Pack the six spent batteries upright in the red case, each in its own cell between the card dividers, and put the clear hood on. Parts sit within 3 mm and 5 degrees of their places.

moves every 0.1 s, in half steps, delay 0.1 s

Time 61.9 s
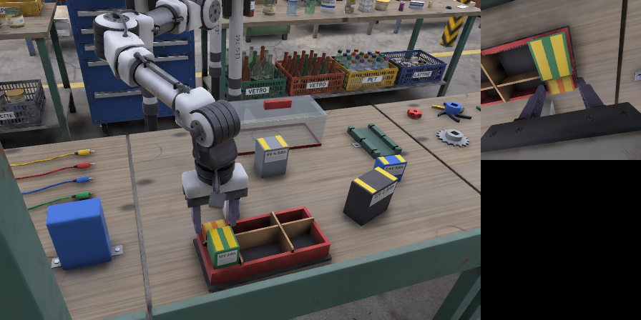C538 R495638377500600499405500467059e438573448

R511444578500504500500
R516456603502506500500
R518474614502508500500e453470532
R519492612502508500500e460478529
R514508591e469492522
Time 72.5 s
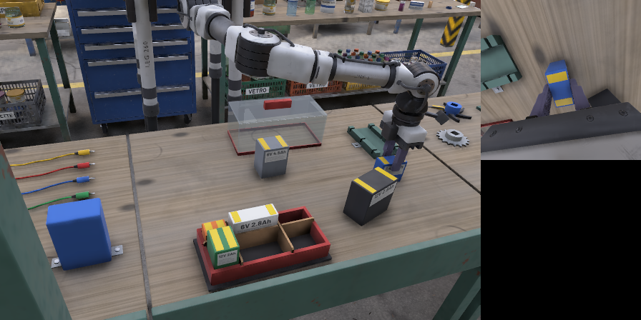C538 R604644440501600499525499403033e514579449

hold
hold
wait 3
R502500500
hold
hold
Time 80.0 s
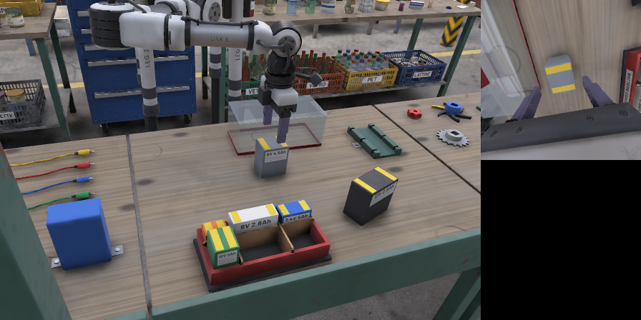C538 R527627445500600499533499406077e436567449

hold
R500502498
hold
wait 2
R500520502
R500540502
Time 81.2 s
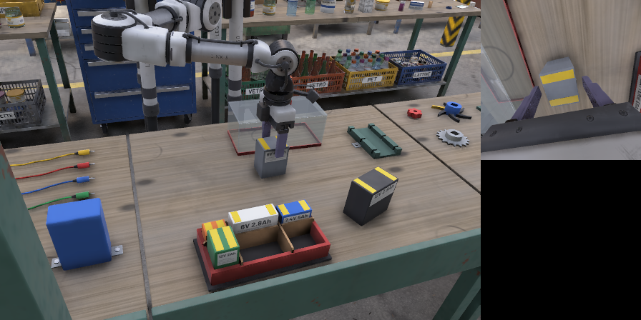C538 R527638445500600499533499406077e437573448

R500508500500500500460
Re500494500
R500500500500500500460
R500498500500500500460
R500498500500500500490
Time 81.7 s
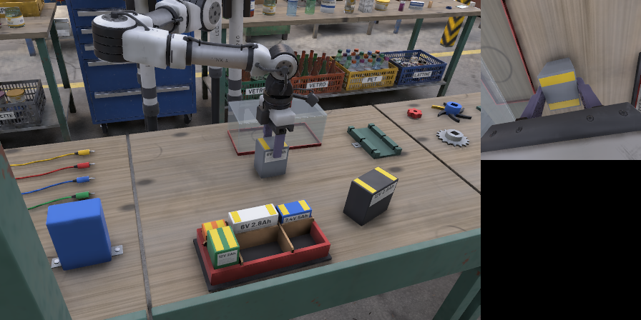C538 R527640445500600499533499406055e437573448

R500498500500500500490
R500498500498500500490
hold
hold
R500498500500500500500
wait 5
R500496502
hold
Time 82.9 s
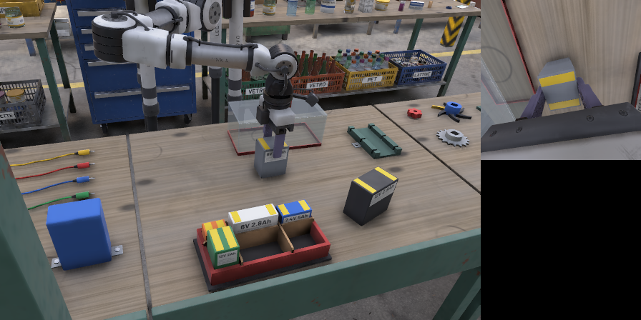C538 R527640445500600499533499406055e437573448

hold
hold
R501468496
R502438488
R508412457e508456501
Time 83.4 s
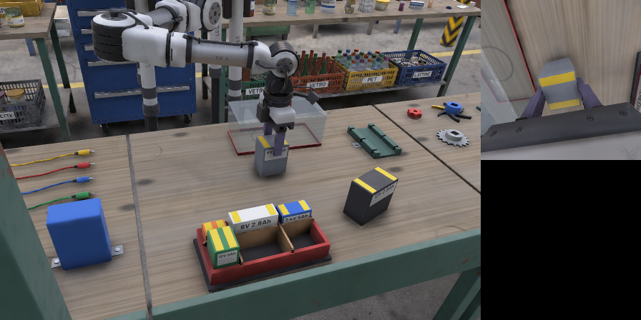C538 R527636445500600499533499406055e437573448

R513400425e516452498
R519410394e531462492
R523428380e544476486
R522450370e553484483
R523460366e561488482
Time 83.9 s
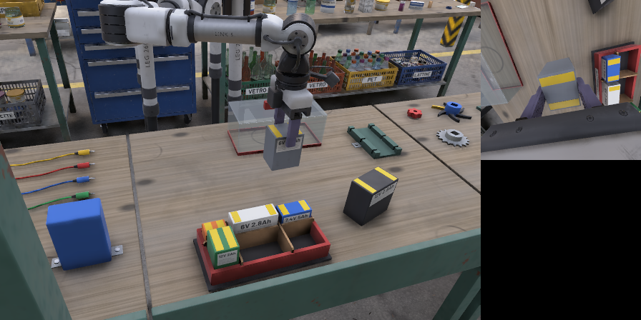C538 R531616422500600500533500406055e443564447

R523472362e571494482
R525480362e583500481
R523490366e593504483
R521502380e597508487
R514518413e574514492
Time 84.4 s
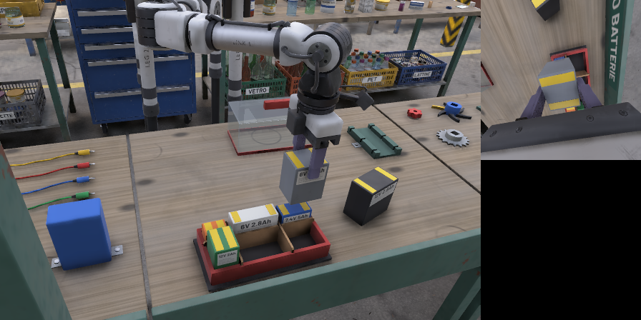C538 R538611388500600500533500406055e462563442

R509524449e545516496
R503518478498502502500e518510501
Re508500501
hold
hold
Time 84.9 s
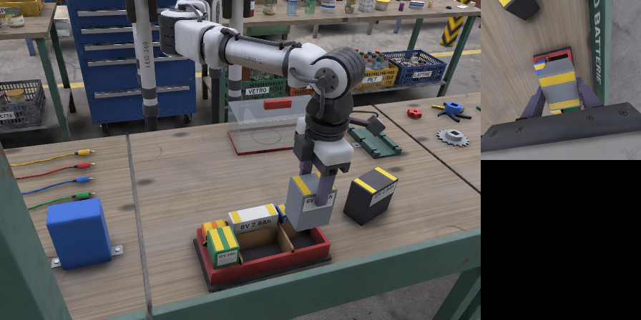C538 R539616378500600500532500405055e474566441

R500508500
R500524500
R500534502
R500534502
R500532502
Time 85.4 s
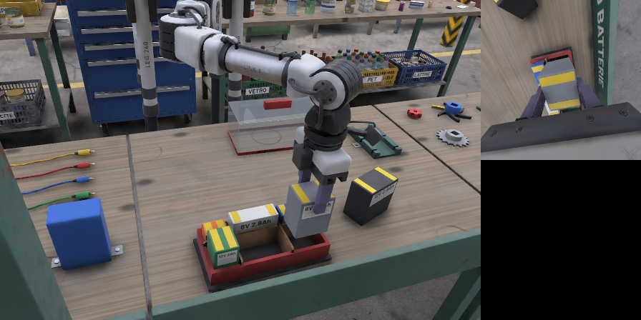C538 R539622378500600499532500405055e473569440

R498532500
R498534500
R500532500e496512501
R500532502e498514500
R500528502e496512501
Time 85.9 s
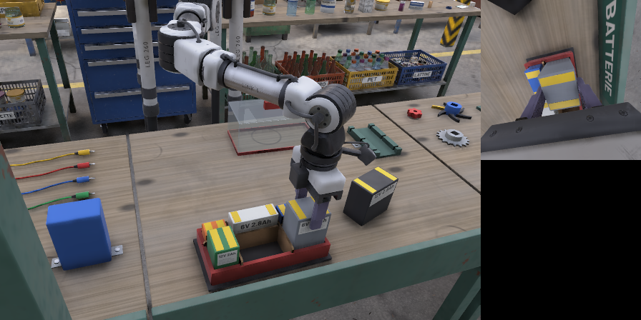C538 R539632378500600499532499405055e473574440

R500524502e500510500
R500514500500498500500
R500504500
hold
hold
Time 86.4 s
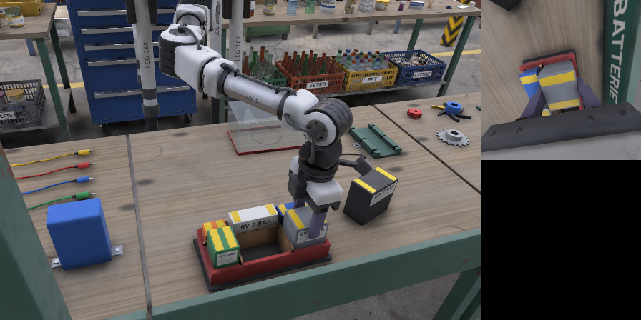C538 R539637378500600499533499406055e473577440

R500500502500500500512
hold
hold
hold
hold
hold
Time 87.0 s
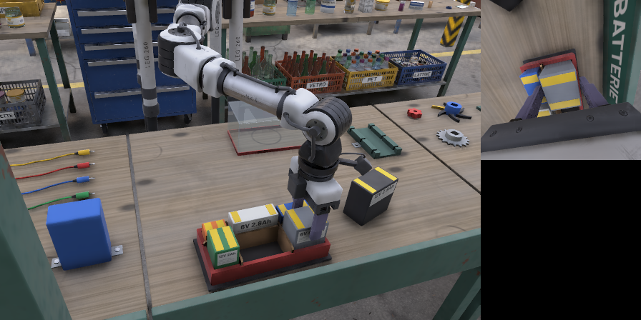C538 R539637378500600499533499406067e472577440

R500488500
R500464500
R518442513500496500510
R546434533500490500500
R577440555500484500500e534466503
R595454568500480500500e548472503
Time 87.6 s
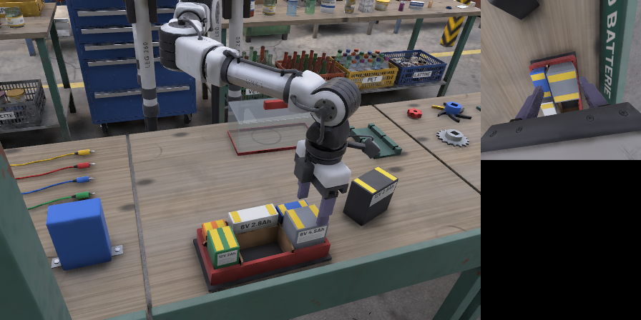C538 R543628381500600499536499407071e474572440

R605470573500478500500e556482506
R608484578500478500500e564492507
R607494576500478500500e569494510
R601504573500478500500e569500512
R581516558500482500500e561506511
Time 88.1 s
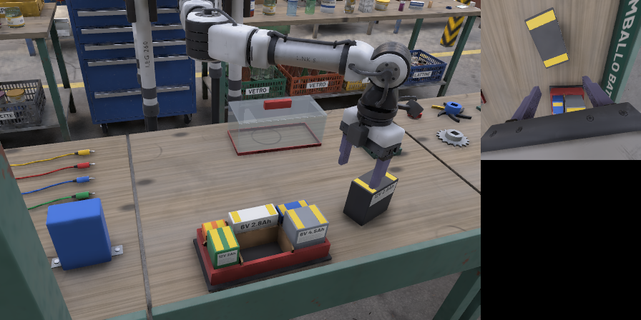C538 R569620400500600499553499415077e489568442

R553526540500488500500
R527524520
hold
R502504500
hold
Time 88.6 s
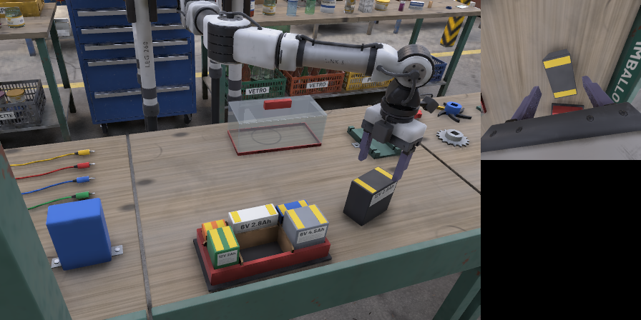C538 R582625410500600499560499420077e498570444

R500500500
hold
R500502500
R500520498
R500538498502498498500
R500548500
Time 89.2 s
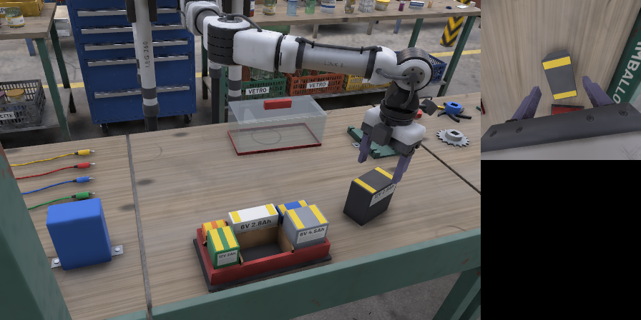C538 R582627409500600499560499420077e498571444

R500544500500500500500
R500536500
R500526500500500500460
R500516500500500500460
R500508500500500500460
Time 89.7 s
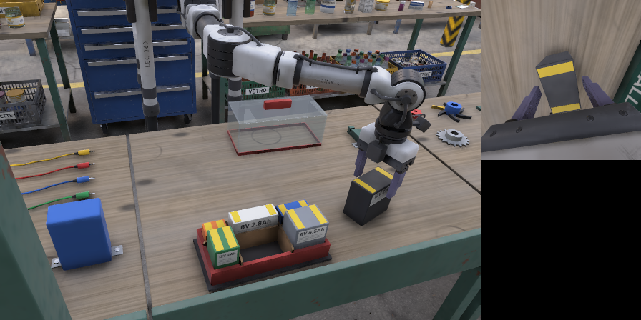C538 R582637409500600500561500421077e498577443

hold
hold
R500498500500500500460
R500498500500500500490
R500498500500500500490
R500498500500500500490
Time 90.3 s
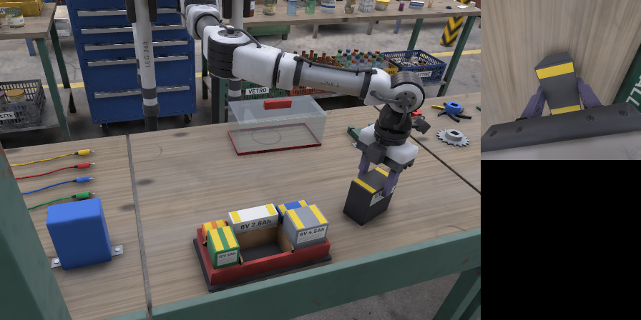C538 R582637409500600500561500421055e498577443

hold
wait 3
R498470500e500476500
R494438497
R478396485498504500500
R457370476498506500500
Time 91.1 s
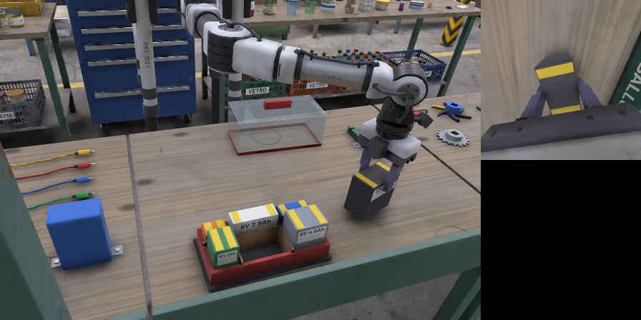C538 R581628408500600500560500420055e497572443

R431374458498510500500e452438497
R414396450500512498500e440448496
R395422439500516500500e430464496
R390438434500516500500e432472498
R382456431500516500500e434478499
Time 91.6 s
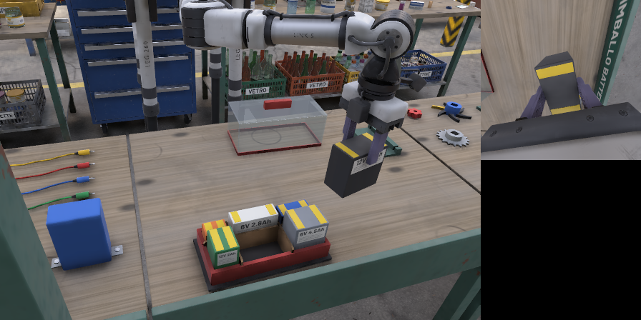C538 R561606397500600500552500415055e485562442

R382468431500516500500e433488503
R380482431498518500500e437494501
R382490431498518500500e445498502
R386508434500516500500e453504504
R397522441500514500500e462514501
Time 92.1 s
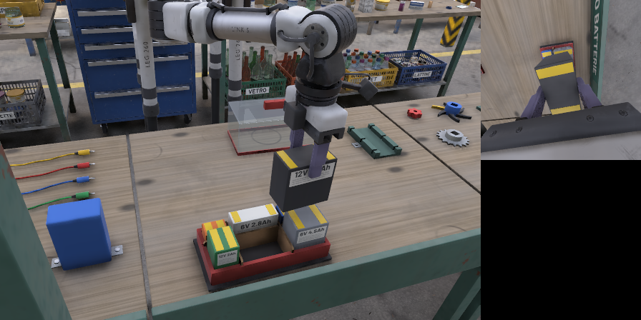C538 R531602378501600499539499408055e469560442

R431532460500510502500e476518501
R464532481e486518500
R490518497e494508501
Re498502500
hold
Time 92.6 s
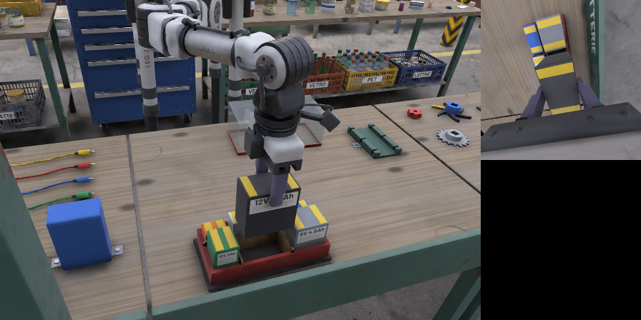C538 R518610371500600499533500406055e462564442

hold
hold
R500492500
R500500502
R499512504
R499524504
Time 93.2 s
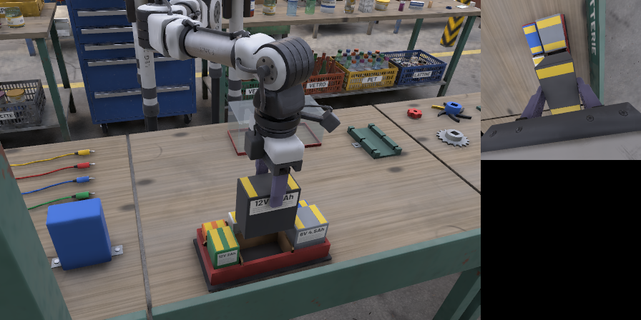C538 R518611371500600499533500406055e463564442

R500530502e494516499
R500530502e494514501
R500530502e494514501
R498528502e494514501
R498528500e496512501
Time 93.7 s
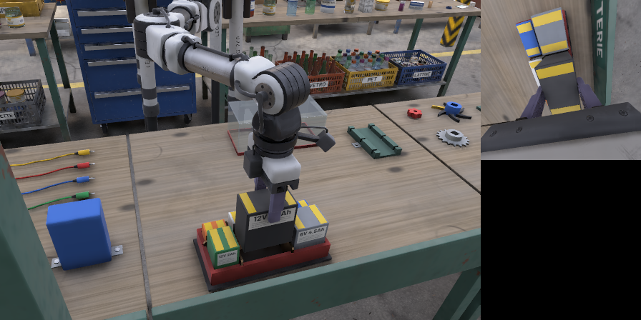C538 R518621371500600499533500406055e461569441

R500530500e498516502
R500530500e500518498
R500530502e496514501
R500528502e498516500
R500526502e498514502
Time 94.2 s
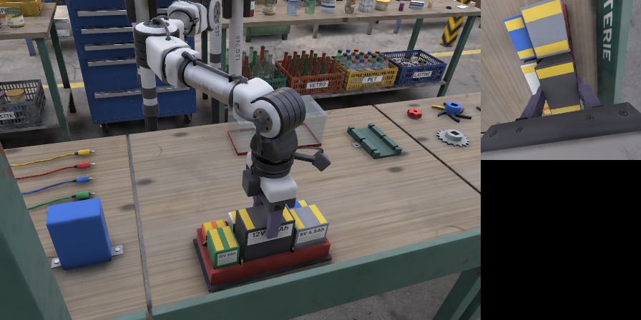C538 R518631371500600499533499406055e460573441

R502514500e500508500
R500508502e496504497
R500496502e496500497
Re500500502
R500496502500500500500
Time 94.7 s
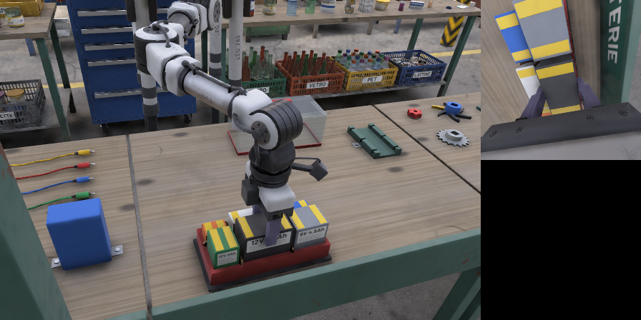C538 R518635371500600499533499406055e460576441

hold
hold
R500502500500500500512
hold
hold
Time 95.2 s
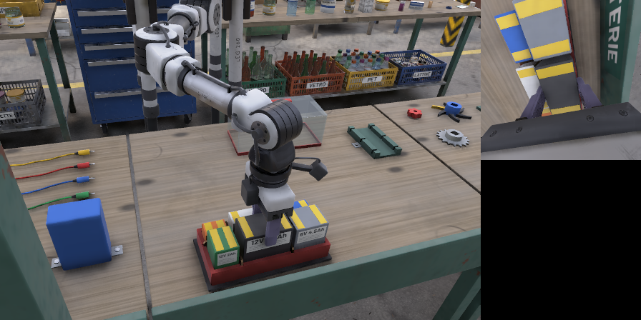C538 R518635371500600499533499406055e460577441

hold
hold
hold
R500486502
R499462504
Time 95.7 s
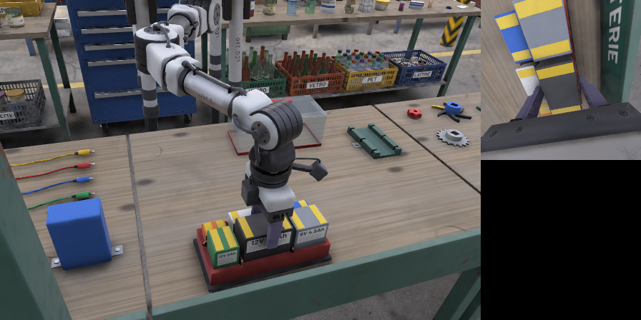C538 R518635371500600499533499406067e460577441

R502444527500502500470
R509440564
R514446601e435462519
R517454624500502500500e430466523
R517464636e436474523
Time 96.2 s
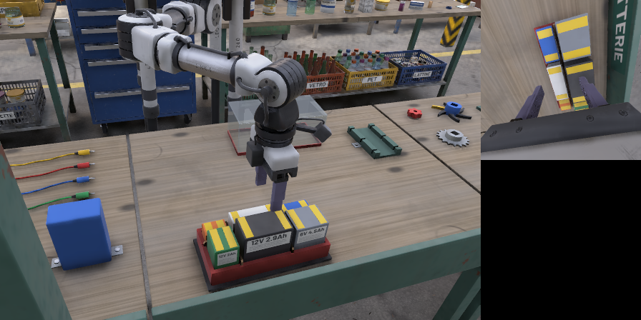C538 R520621389500600498532498405052e448568444

R519470638502502500500e449478521
R519474638504502501500e461478519
R519476640e465482517
R519480640502502498500e476482515
R519482640502504500500e486480510
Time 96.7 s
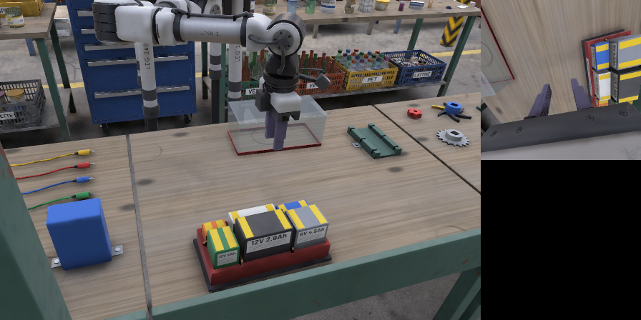C538 R524615421500600498531498405037e439564448

R519486640e493478507
R519488640502502500500e504480503
R519492640502502500500e516480498
R521494640502502500500e527478494
R519502638502504500500e534476491
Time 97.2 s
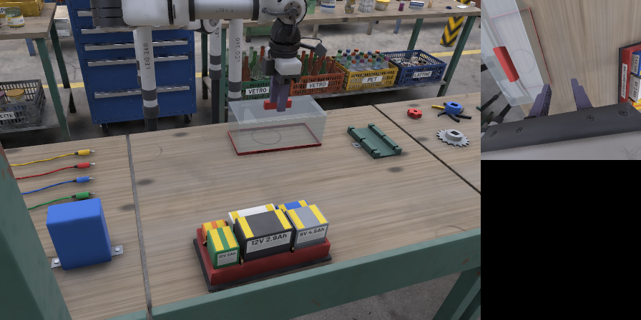C538 R529612456500600498528498404037e438558450

R518508632e546476488
R515518607
R512526574
R506524541
R504512517
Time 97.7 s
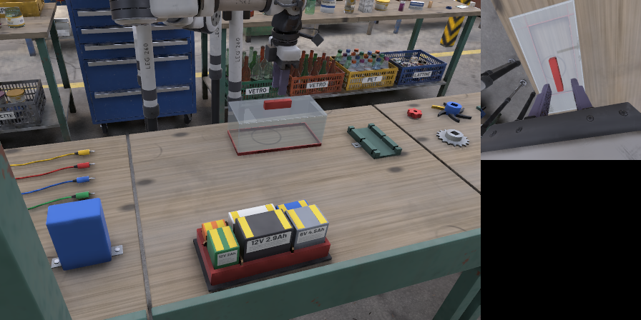C538 R532616483500600498527498404037e449554447

hold
hold
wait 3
R500502498
hold
hold
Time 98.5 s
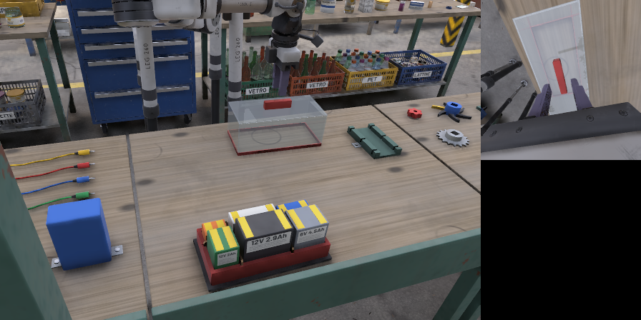C538 R533617484500600499527499404037e450554447

hold
R502520502500502498500e503500494
R501538504e507506493
R501548504
R500546502
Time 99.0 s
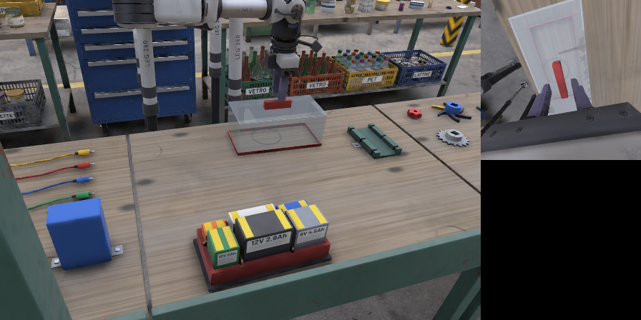C538 R533622484501600499526499404037e451555446

R500534500
R500524500500500500462
R500514500
R500508500
hold
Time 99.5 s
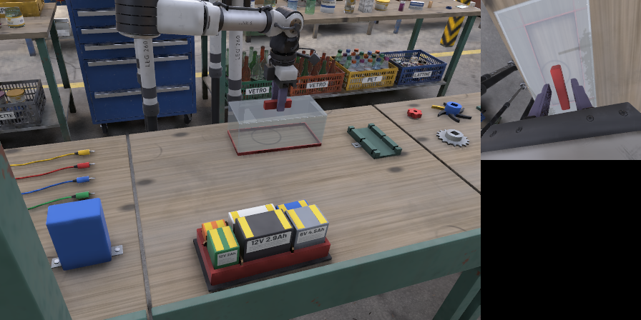C538 R533629484501600499526499403031e452559445

hold
hold
hold
hold
R499474494
R498450484
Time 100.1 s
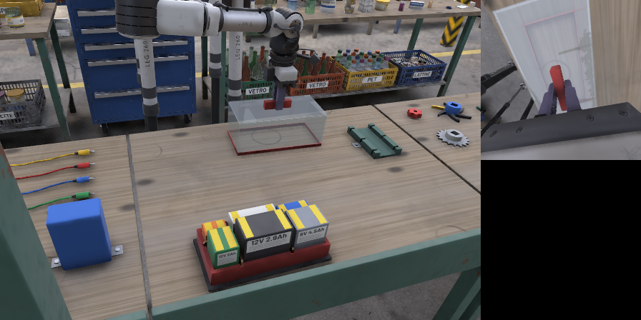C538 R533629484501600499526499403015e452559445

R493432447500498500500e461474519
R488430410e444482522
R486434383500498500500e442490522
R485442375e455498518
R484450369498498500500e468500514
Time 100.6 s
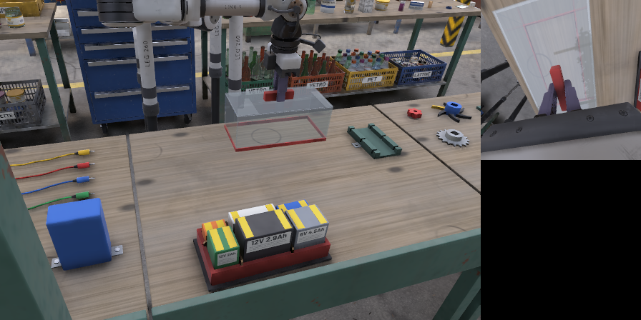C538 R531613464501600500528500404015e442555449

R482454366e479500509
R483458364498498500500e489498505
R483460364e504498499
R483464362500498500500e513500494
R483468362e521498491
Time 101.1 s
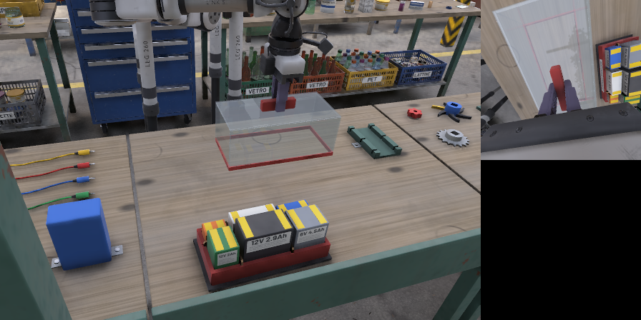C538 R526602430500600500530500404015e438555450

R483472362498498500500e532496488
R483476360e543498484
R484480358498498500500e553500481
R483488360498498500500e563500481
R483506374
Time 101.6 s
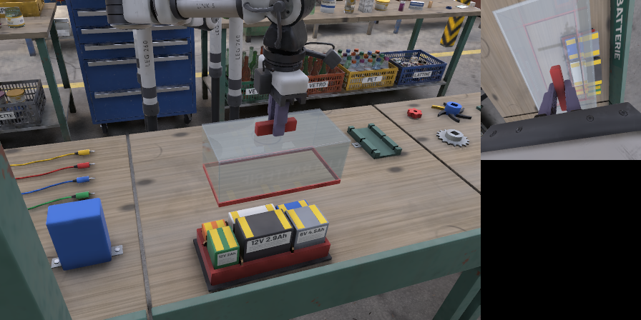C538 R521596395501600501532500405015e447555447

R486524395496498501500
R493556434
R500580472e507538491
R501580494e493534495
R500558500
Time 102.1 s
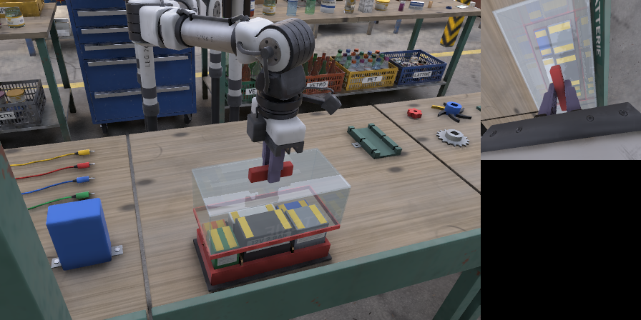C538 R519609377500600499533499406015e458562443

R502530502
hold
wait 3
R500498500
R500500500
R500504500
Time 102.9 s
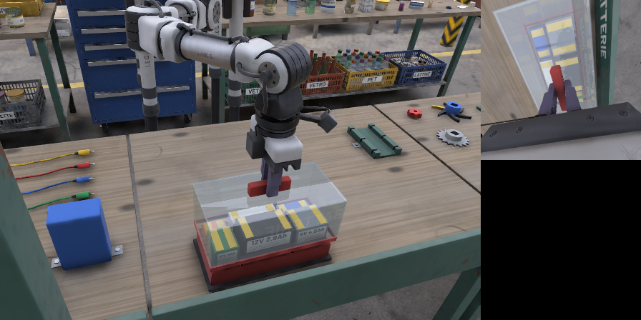C538 R519615377500600499533499406015e457566442

R498508500
R498508502502502500500
R500508502
R500508500
R500510500
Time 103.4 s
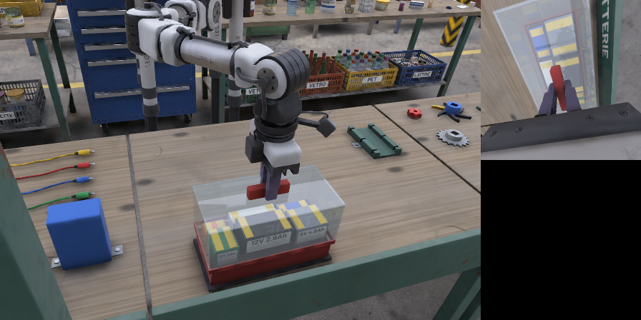C538 R519617377500600500532500405015e457567442

R500508500
R500508502
R500508500
R500508500
R500508500
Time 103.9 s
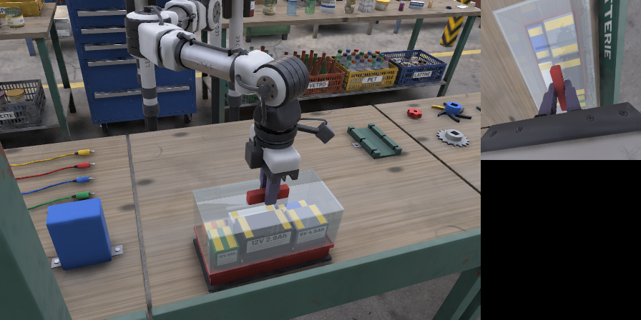C538 R519620377500600500532500405015e456569442

R500508500
R500510500
R500510500
R500508502
R500508502
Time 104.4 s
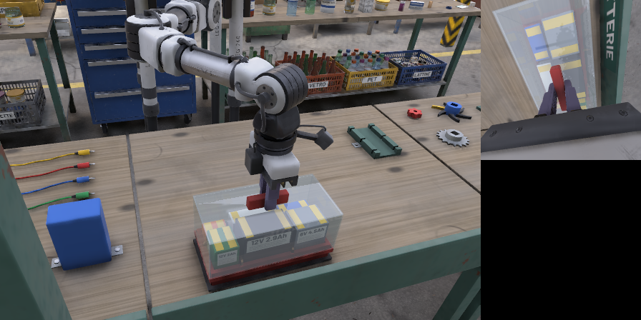C538 R519623377500600500532500405015e456571442

R500508500
R500508500
R500508500e498496502
R500508500
R500506500
